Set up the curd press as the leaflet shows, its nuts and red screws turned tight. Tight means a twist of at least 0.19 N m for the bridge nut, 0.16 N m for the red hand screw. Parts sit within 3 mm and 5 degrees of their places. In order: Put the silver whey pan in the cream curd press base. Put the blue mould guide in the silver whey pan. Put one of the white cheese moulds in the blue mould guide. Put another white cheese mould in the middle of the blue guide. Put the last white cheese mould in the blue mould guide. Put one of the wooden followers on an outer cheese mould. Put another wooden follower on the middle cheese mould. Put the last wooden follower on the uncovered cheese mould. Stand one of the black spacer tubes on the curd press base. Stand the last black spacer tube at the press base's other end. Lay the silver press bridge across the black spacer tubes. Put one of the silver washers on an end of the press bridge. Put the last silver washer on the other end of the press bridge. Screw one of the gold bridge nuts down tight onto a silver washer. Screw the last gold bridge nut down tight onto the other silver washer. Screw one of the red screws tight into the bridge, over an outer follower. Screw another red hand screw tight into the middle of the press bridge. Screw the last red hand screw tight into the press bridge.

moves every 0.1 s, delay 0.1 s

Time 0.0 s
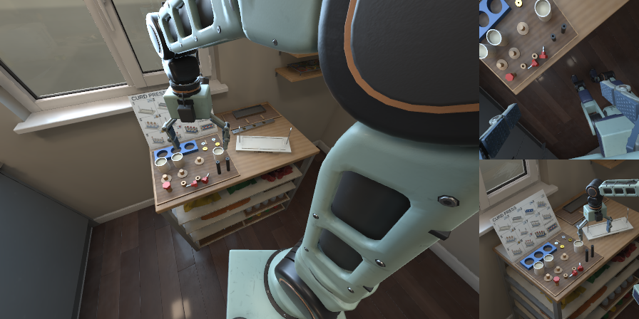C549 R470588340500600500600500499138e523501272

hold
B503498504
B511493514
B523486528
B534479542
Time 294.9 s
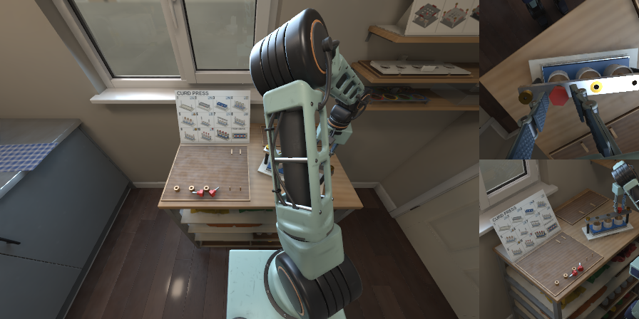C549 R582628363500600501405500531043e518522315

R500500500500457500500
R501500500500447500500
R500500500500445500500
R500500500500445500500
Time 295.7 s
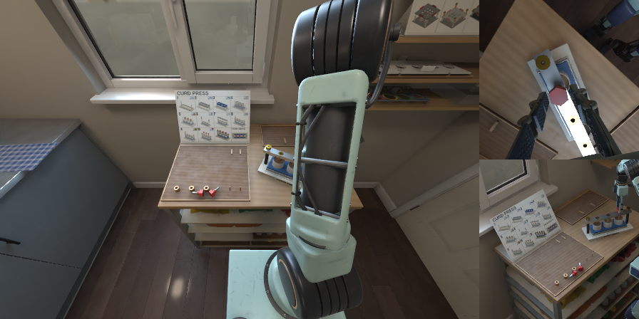C549 R582629363500600500458500409043e532514307

R500499500500445501500
R500500500501445500500
R500500500501445500500
R500500500500446500500e508498496
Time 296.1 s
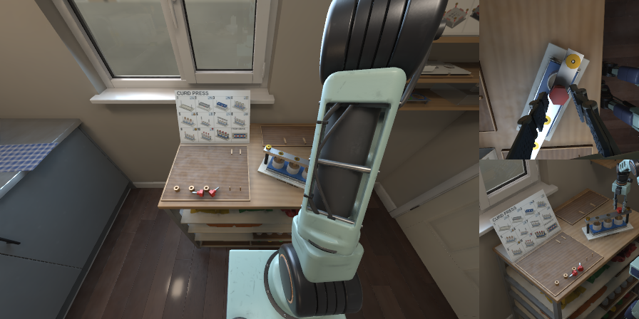C549 R582629363500600501530501405043e537512304

R500500500500445500500
R499500500500446500500
R500500499500446500500
R500500500500446500500
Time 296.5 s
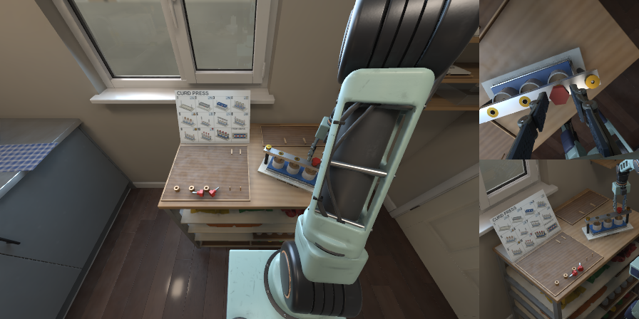C549 R582629363500600501590500457043e541511302

R500500500500446500500
R500500500501446500500
R500500500501446501500
R500500500500446500500
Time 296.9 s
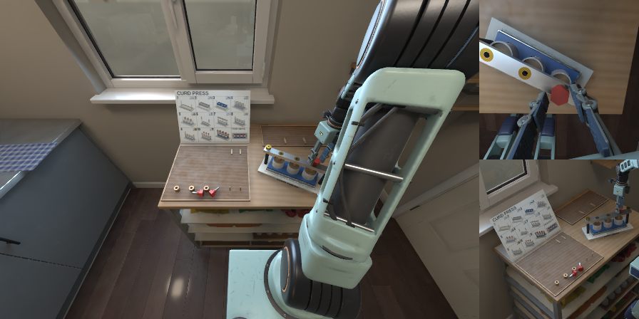C549 R582629363500600501593500536043e545510299

R500500501500446500500
R500500500500446500500
R501500500500445500500
R500500500501445500500
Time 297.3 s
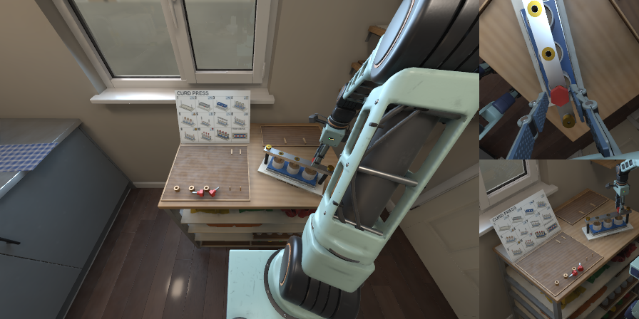C549 R582629363499600500538500593043e549510297

R499500500501450500500
R500500500500468500500
R500500500
hold
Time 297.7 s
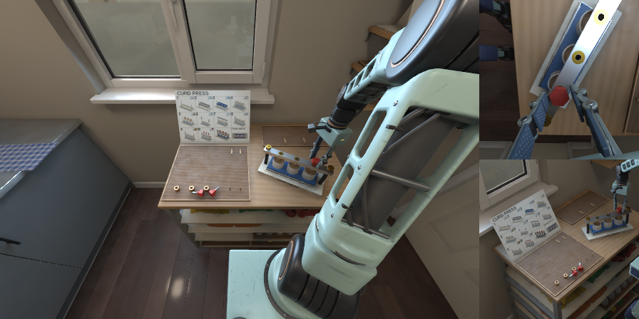C549 R582629363500600501470499595043e553510296

hold
R500500500500500500477
hold
hold
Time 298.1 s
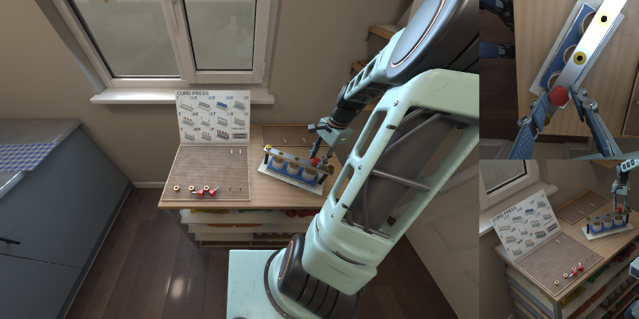C549 R582629363499600500469499595042e553510296

hold
hold
hold
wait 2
R500500500500522500500
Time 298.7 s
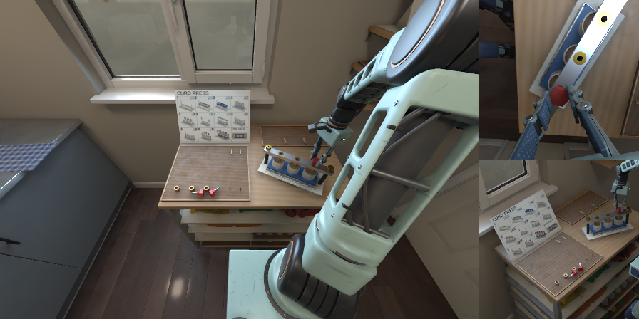C549 R582629363499600500469500595031e553510296

R500500500500544500500
R500500500500552500500e488500505
R500499500500552500500
R500499499499552500500
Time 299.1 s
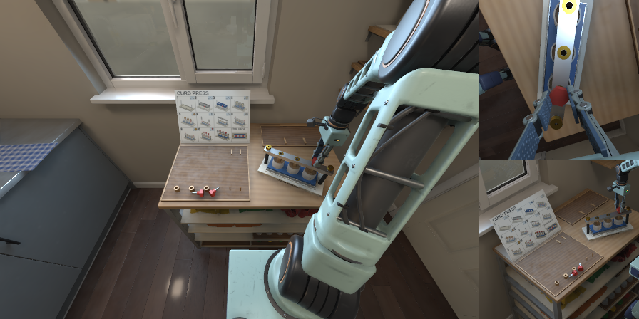C549 R582629363499600501519499598031e550510297

R500499499499551500500
R500499499499553500500
R500499499499552500500
R500499499499551500500
